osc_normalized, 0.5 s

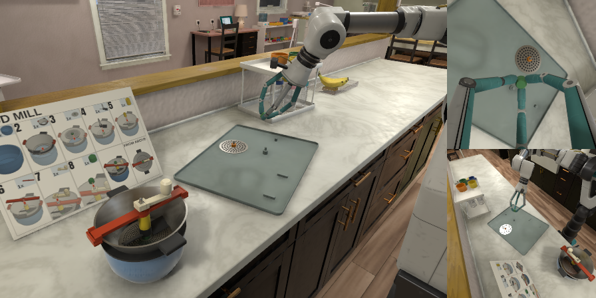R 545 -253 161, 48 12 -87, 46 -87 14, 15, tips 0 -14 199, 11 7 198, -12 7 199. Base. Camera 24 437 504, 63 -61 -48, -69 -72 2

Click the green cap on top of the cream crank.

[-0.023, 0.710, 0.123, 0.086, -0.269, -0.005, 1.00, 0.000, 0.000, 0.000, 0.000, 0.000, 0.000, 0.000, 0.000, 0.000, 0.000, 0.000, 0.000]
